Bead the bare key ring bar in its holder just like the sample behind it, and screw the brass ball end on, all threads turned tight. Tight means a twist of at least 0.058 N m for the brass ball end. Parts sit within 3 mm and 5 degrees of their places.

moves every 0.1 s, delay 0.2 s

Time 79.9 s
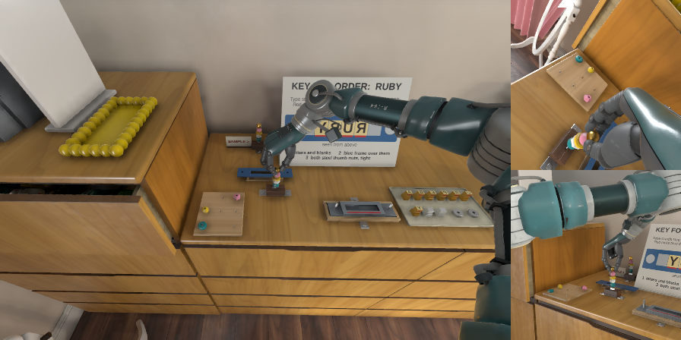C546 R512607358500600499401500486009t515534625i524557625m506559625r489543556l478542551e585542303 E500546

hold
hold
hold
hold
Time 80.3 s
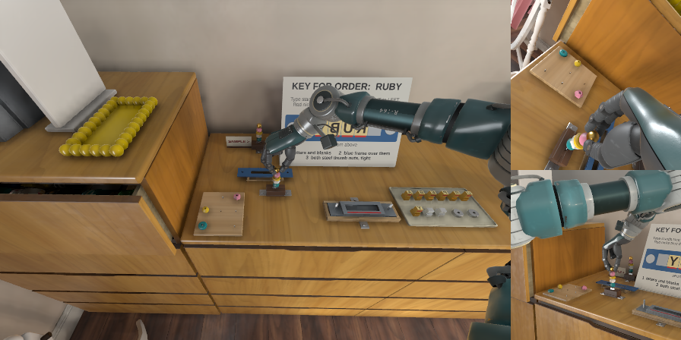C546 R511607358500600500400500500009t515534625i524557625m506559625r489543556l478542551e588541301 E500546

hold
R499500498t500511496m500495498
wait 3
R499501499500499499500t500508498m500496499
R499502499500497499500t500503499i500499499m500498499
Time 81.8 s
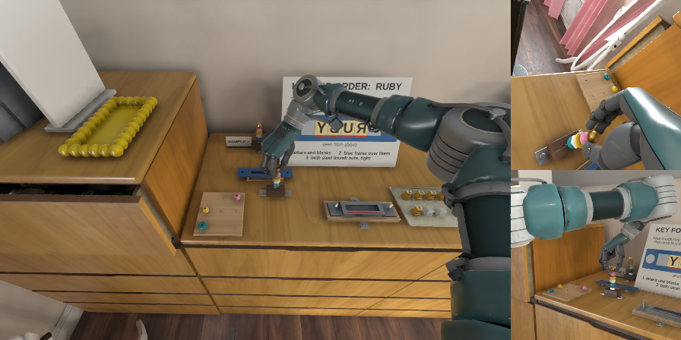C546 R512608358499600500427500431019t514529624i524563625m506565625r489543557l478542551e575547310 E500546

R499499497500439498500i500501500r500500504l500500502
R499498497500439498500r500500504l500500502
R499498498500440498500r500500502
R499499498500443499500r500500502l500500502e476482501
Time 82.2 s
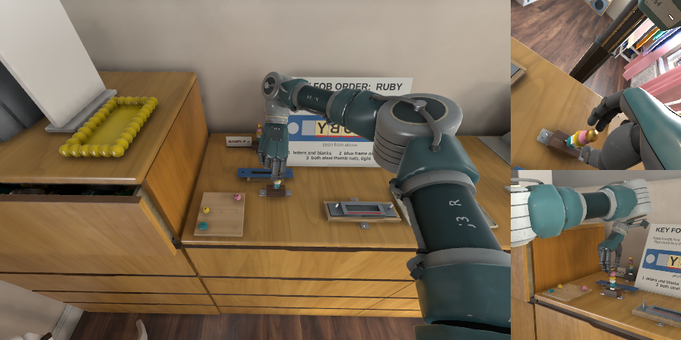C546 R512608357499600500501500400027t514526624i524568625m506568625r490541562l478540555e555547317 E500546

R499499499500457499500r500500502l501500502
R499498498500474499500
R499499499500488499500r500499501l501500502
hold
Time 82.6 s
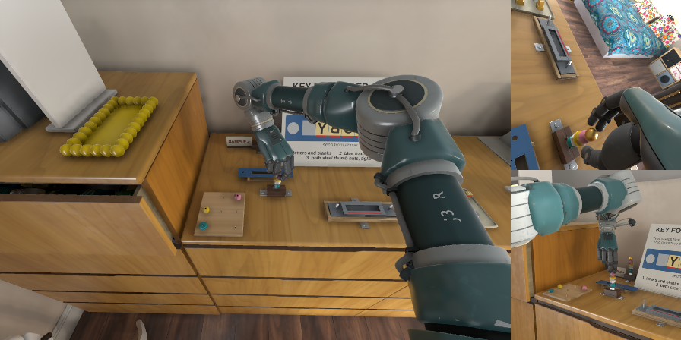C546 R512608357499600500564500423027t514525624i524568625m507568625r490541565l478540558e547541318 E500546

R499500499
hold
hold
R499499498501480500500l500499500
R499499498500459500500
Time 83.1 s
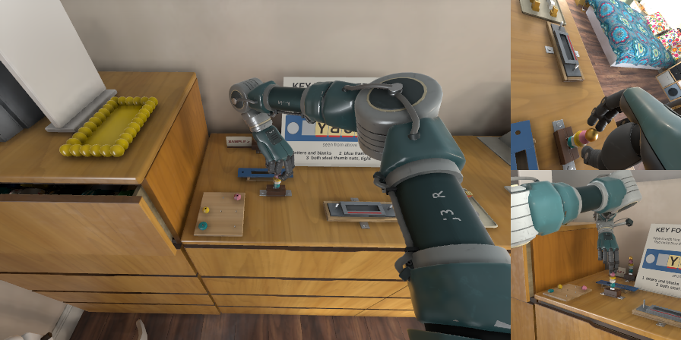C546 R512608357500600499569500428027t514525624i524568625m507568625r490540566l479540559e546541317 E500546

R499499498500447500500
R500499498500447499500
R500499499500447499500
R499499498500447500500e521482491
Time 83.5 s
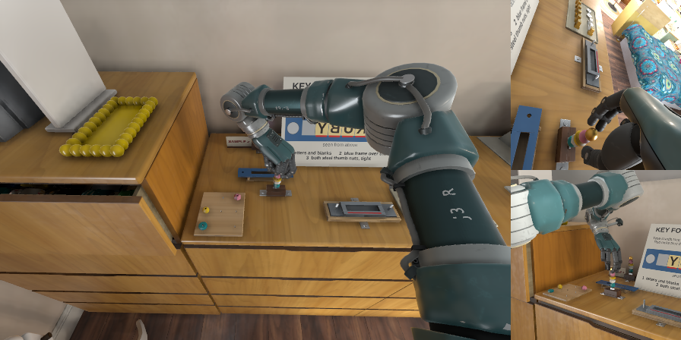C546 R512608357499600500596500473027t514525624i524568625m507568625r490540566l478539559e550535316 E500546

R499500499500447500500
R500499498500447500500
R500499498500447500500
R500499499500447500500
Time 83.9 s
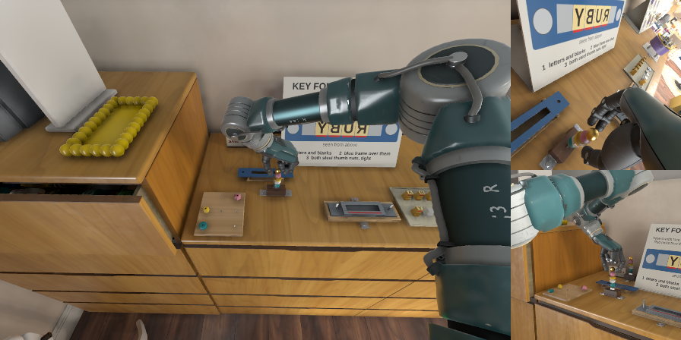C546 R512608357500600500593500537027t514525624i524568625m507568625r490540566l478539559e557529313 E500546

R499500499500447500500e541497481
R499500499500448500500
R499500499501448500500
R500499500501448501500
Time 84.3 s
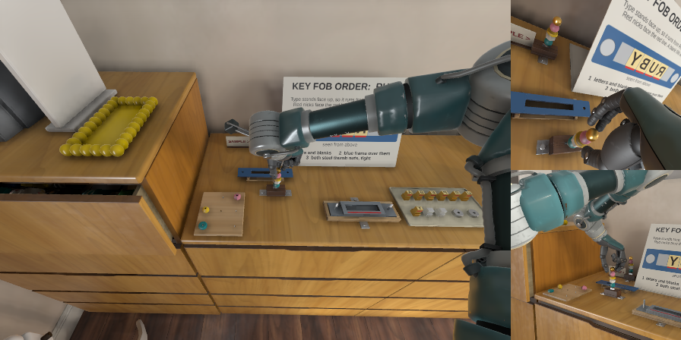C546 R512608357500600499544501590027t514525624i524568625m507568625r490540566l478539559e572526306 E500546

R500499500500452501500e531505480
R500499500500456501500e519498484
R499499501500463501500
R499499501501474501500
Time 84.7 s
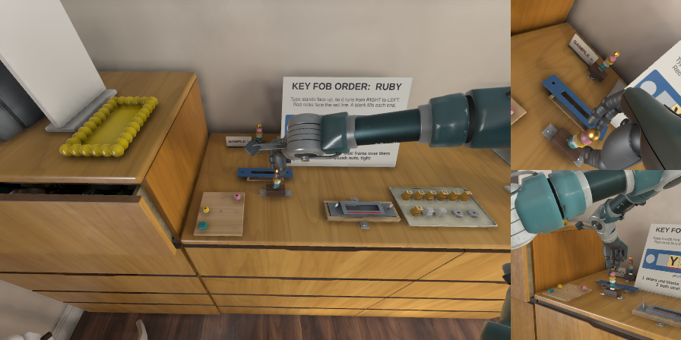C546 R512608357501600500475501597027t514525624i524568625m507568625r490540566l478539559e587528298 E500546

R499499501501485501500
R499500499500493500500
R499499499
hold
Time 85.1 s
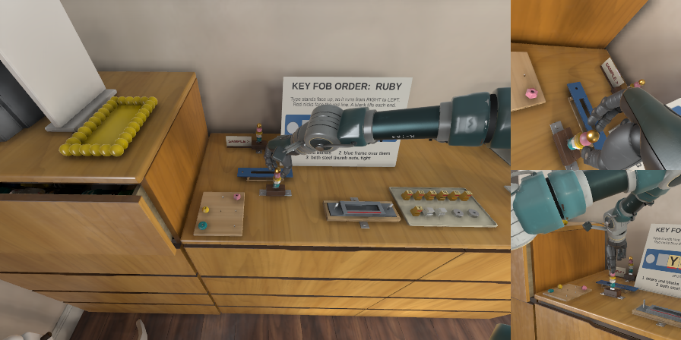C546 R512608358500600501439500580027t514525624i524568625m507568625r490540566l478539559e590528295 E500546

hold
Rt501502500i500498500m500498500
Rt501505500i500496500m500495500
Ri500496500
Rt500504500i500495500m500495500
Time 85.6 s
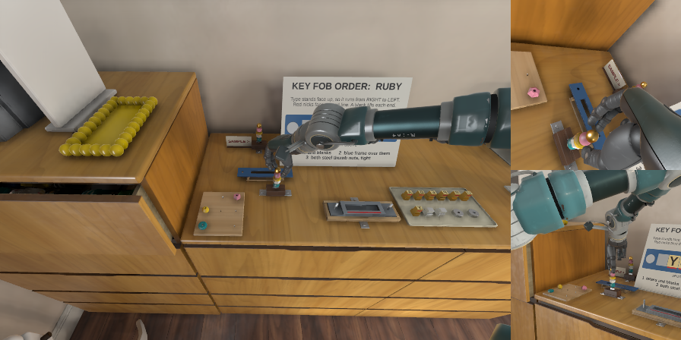C546 R512608358500600500438500578027t515526624i524568625m507567625r490540566l478539559e590528295 E500546

Rt500504500i500495500m500495500
Rt500504500i500495500m500495500
Rt500504500i500495500m500495500
Rt500499500i500497500m500495500
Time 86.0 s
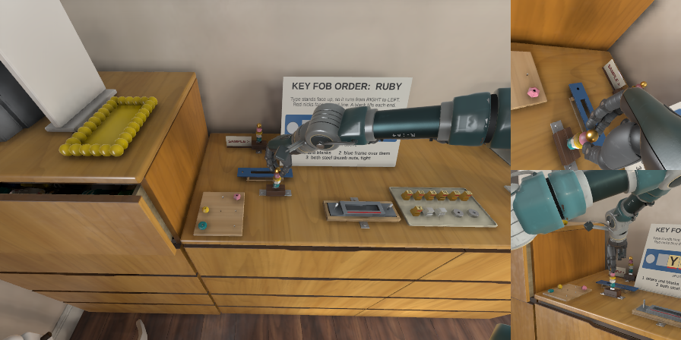C546 R512608358500600500438500578014t515532624i524561625m507560625r490540566l478539559e590528295 E500546

Rt500503499i500499499m500499499
Rt500508498i499498499m499498498r500500499l501501499
R499500498500502500500t501511497i499498499r500500497l501501497e502505501
R498501498500513500500i499497499m500497498e503513503
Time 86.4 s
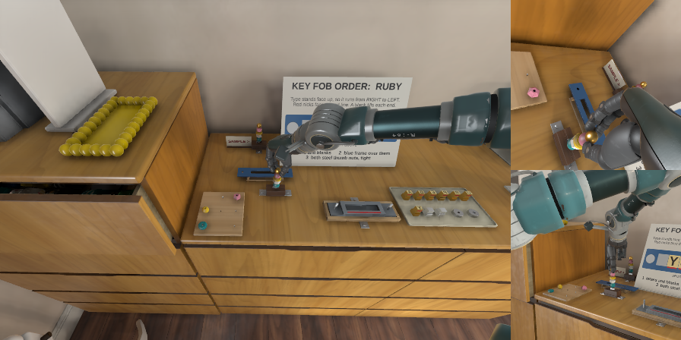C546 R512608358500600500438500578012t515531625i524559625m507558626r490540566l478539559e590528295 E500546

R498501498500527500500i499495499m500495499r500500497l501500497e502520506
R498501498500537500500m500495498r500500497l501500498e499527510
R499501499500546500500t501508498i499494498l500500498
R499501499500553500500m500495498r500500497l500500498
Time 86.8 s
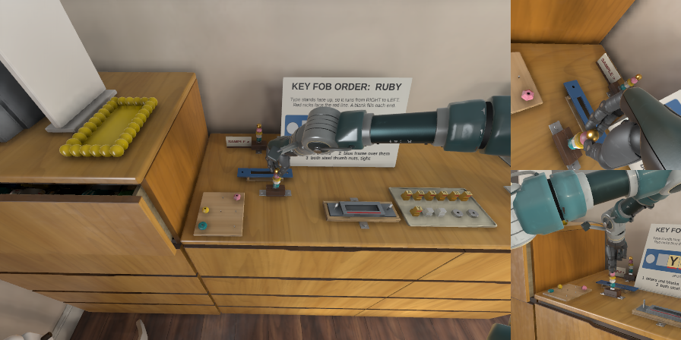C546 R512608358500600500452500588009t515534624i524559625m506558625r490540563l479540556e591532296 E500546

R498501499500558499500i499495498l500500498
R497501499500559499500i499496499r500501497l500501498
R498501499499559499500e449496526
R499500498499559499500
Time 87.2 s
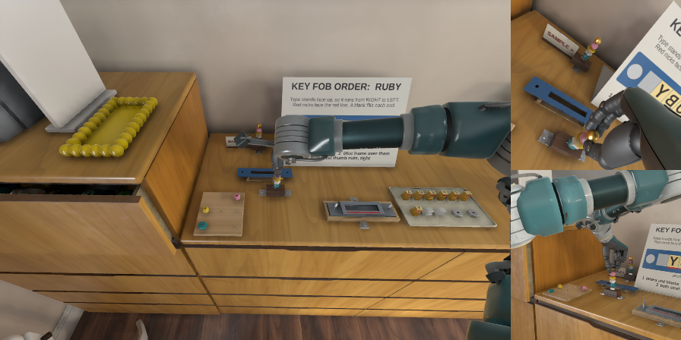C546 R512608358499600500519500598009t515534624i524558625m506557625r490540559l479540554e582536304 E500546

R499500498500559499500t500509497r500501499l500501498
R499501498500559499500e455502515
R499501499499559500500e454492510
R499500499499559500500r500501499
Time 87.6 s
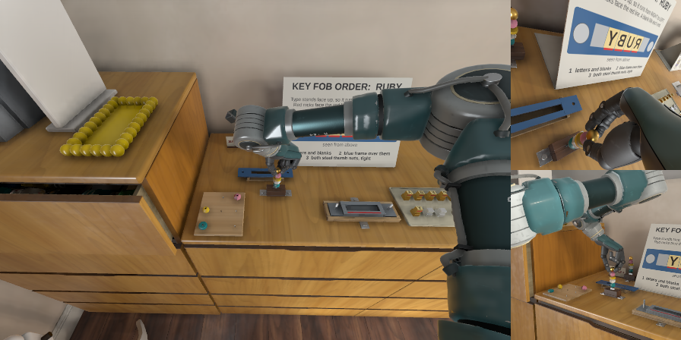C546 R512608358499600500584500554009t515534624i524559625m506557625r490541557l478541552e564536313 E500546

R498500499500558500500e470511508
R499500499500558500500
R499500499500558501500
R499500498500559501500
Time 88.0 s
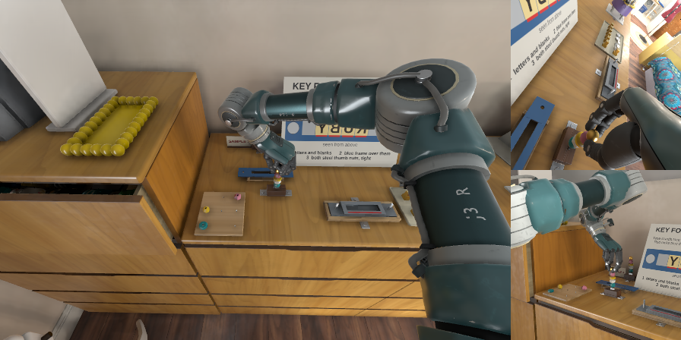C546 R512608358500600500597500476009t515534624i524559625m506557625r490542556l478541551e550536316 E500546

R499500498500559501500
R500500498500558500500
R500500499500558501500e518510499
R500500499500558501500
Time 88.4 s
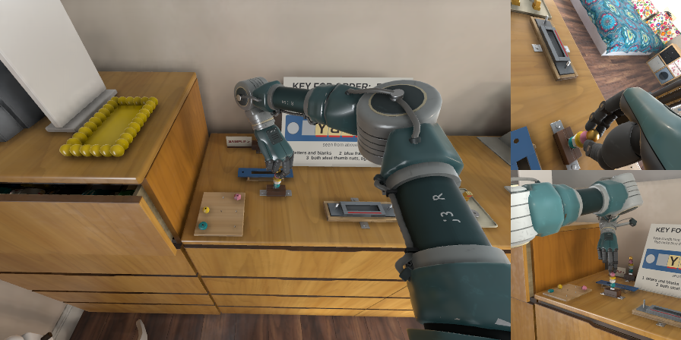C546 R512608358500600500550500413009t515534624i524559625m506557625r490542556l478541551e548544318 E500546

R500500499500559501500
R500501499500559501500
R499501499501558501500
R499500499501558500500
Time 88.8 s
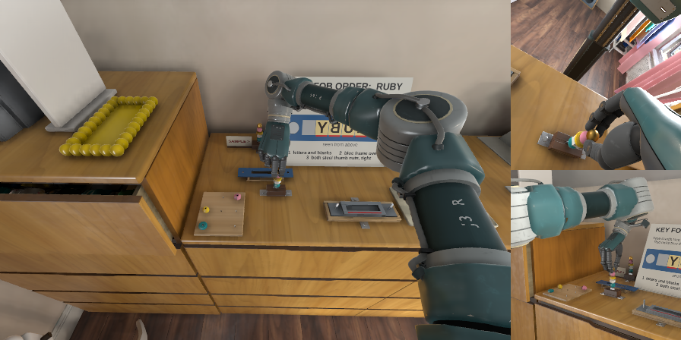C546 R512608358500600500473500404009t515534624i524559625m506557625r490542556l478541551e558546316 E500546

R499500498501558500500
R500500499501557501500
R499500498501545502500
R499500498501531501500
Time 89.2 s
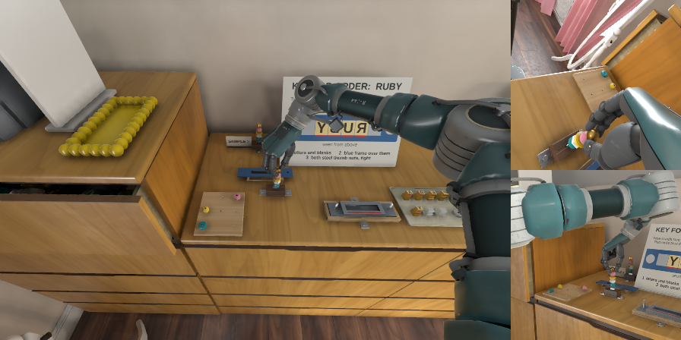C546 R512608358501600499408501462009t515534624i524559625m506557625r490542556l478541551e582543305 E500546

R498500499501516500500
hold
hold
hold
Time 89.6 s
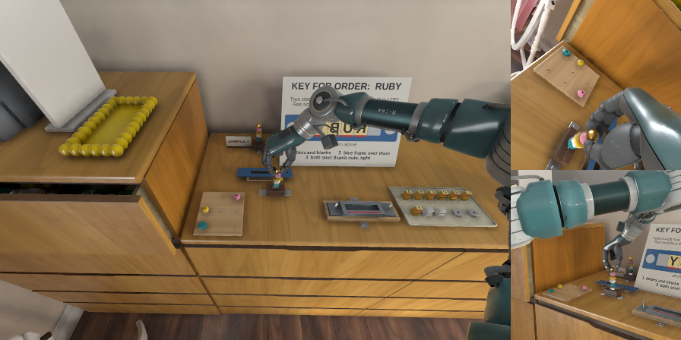C546 R512608358500600500400500499009t515534624i524559625m506557625r490542556l478541551e587540302 E500546

R499500498501499500500t501507499m500497499r500501500
R499500498500497500500t500503499i500498499m500499499
R499500498500490500500t500499500i500501500m500501500r500499500
R499500499500482500500r500499500
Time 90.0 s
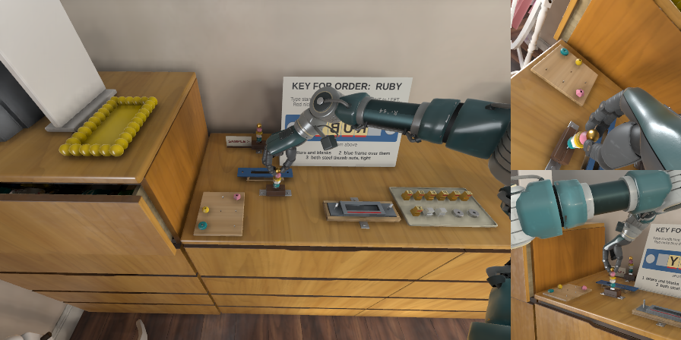C546 R512608358500600500400500499009t515534624i524559625m506557625r490542556l478541551e588540301 E500546

R499500499500467499500t500498500i500502500m500502500
R499500499500453499500t500498500i500503500m500503500
R497500499500444499500t500495500i500506500m500507500r500500501l500500501
R497500499500442499500t500494500i500507500m500508500r500500503l500499503
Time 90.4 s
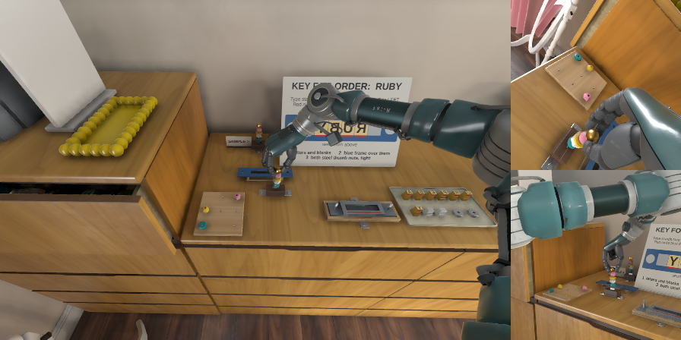C546 R512608358500600500403500475013t515532624i524560625m506559625r490542556l478541551e584543305 E500546

R498499498500442499500t500496500i500505500r500499504l501497504
R499499497500443499500r500499507l501498505
R499498498500443499500l500499503
R499499498500443499500r500499504l500500502e457496510
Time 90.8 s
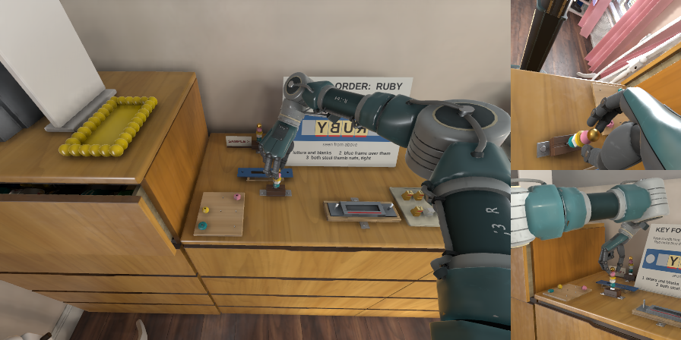C546 R512608358499600501449500414026t515526624i524567625m506567625r490541559l478540553e566548314 E500546

R499499498500443498500r500500502l500500502
R499499499500442498500r500500502e474487502
R499498499500442498500l501500502e480480500
R499498499500442499500
